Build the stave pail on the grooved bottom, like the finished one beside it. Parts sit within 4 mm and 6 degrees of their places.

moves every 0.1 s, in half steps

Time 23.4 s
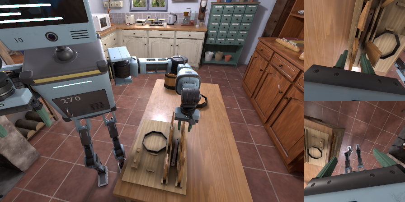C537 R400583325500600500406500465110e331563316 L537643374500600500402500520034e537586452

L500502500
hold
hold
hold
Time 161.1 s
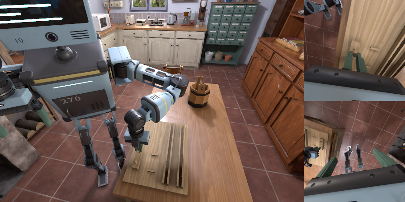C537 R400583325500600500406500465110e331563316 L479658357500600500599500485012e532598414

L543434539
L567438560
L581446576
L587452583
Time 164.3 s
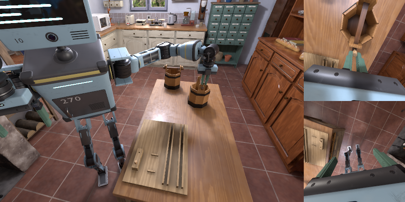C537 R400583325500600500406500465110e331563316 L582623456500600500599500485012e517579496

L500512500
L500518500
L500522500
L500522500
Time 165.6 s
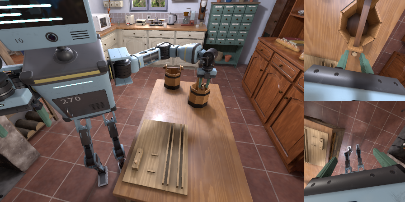C537 R400583325500600500406500465110e331563316 L582629456500600500599500485034e516579496

L499468494e501502498
L491456482500498500500e505500495
L477454467500492500500e505496495
L458464447500482500500e501496498
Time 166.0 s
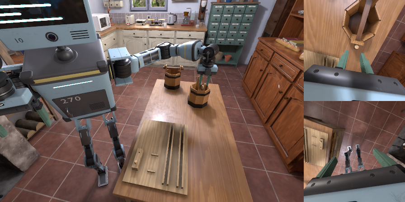C537 R400583325500600500406500465110e331563316 L580620452500600500599500487034e517579495

L438480425500472500500e498484500
L425496414500466500500
L417510409500464500500
L415520408498464500500
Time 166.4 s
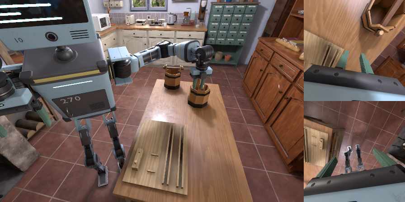C537 R400583325500600500406500465110e331563316 L564618434501600501599499511034e517576495

L413526408498464500500
L415530408498462500500e525510469
L415532410499462502500
L415532410499462502500
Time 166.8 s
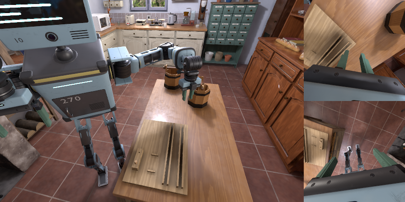C537 R400583325500600500406500465110e331563316 L545625414500600500592500539034e522577488

L416534412500462500500
L418538411500460500500
L418540413498460500500
L418540413498460500500
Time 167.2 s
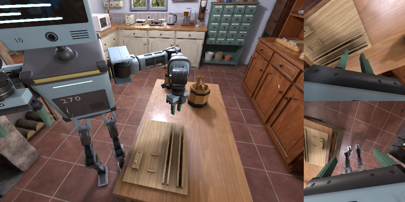C537 R400583325500600500406500465110e331563316 L529632397500600501579499561034e531581472

L419540415498458500500
L419542415498458500500
L419544415500456502500
L419544415500456502500e507536381
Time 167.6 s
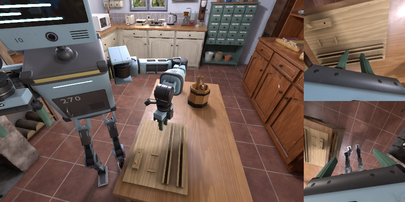C537 R400583325500600500406500465110e331563316 L508642376500600500553500585034e537589448

L421542415498458500500
L421540415498460499500
L419544415500464500500
L421544417500472500500
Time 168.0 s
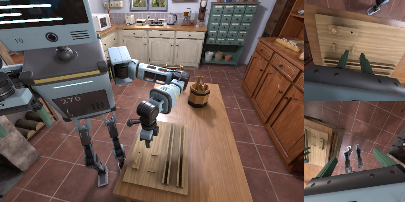C537 R400583325500600500406500465110e331563316 L490652357500600501526499597034e534598421

L429540423498480500500
L444530440498488500500
L464518462
L481510480e488500476
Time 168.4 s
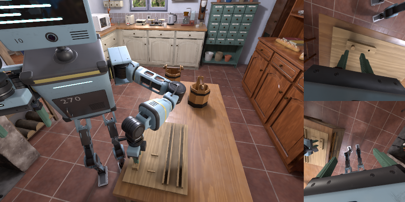C537 R400583325500600500406500465110e331563316 L477659344500600500516500599034e526605404

L492504492
hold
hold
L500500500
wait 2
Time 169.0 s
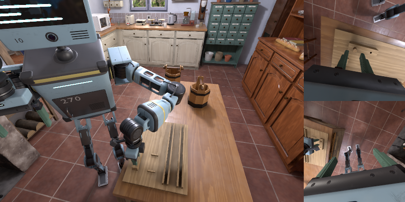C537 R400583325500600500406500465110e331563316 L476659342500600500516500599034e526604403

L500516502
L500532502
L502536501
L502528501500500500466
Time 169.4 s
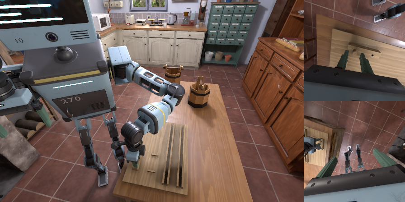C537 R400583325500600500406500465110e331563316 L477665343500600500516500599034e525606403

L500516502
hold
L500500500
L500496500
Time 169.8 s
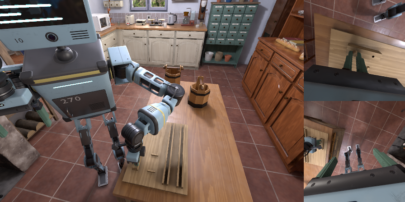C537 R400583325500600500406500465110e331563316 L477667343500600500516500599012e525607404

L500480500
L502460501500498500500
L512456516500494500500
L526462537500490500500
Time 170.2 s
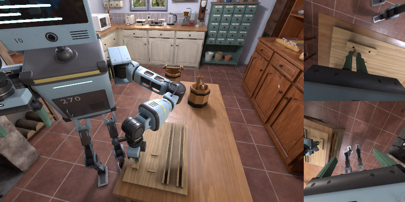C537 R400583325500600500406500465110e331563316 L479659345500600500513500599012e527604405

L544464561500482500500
L560462582500476500500
L569460594500472500500
L572458599502470500500
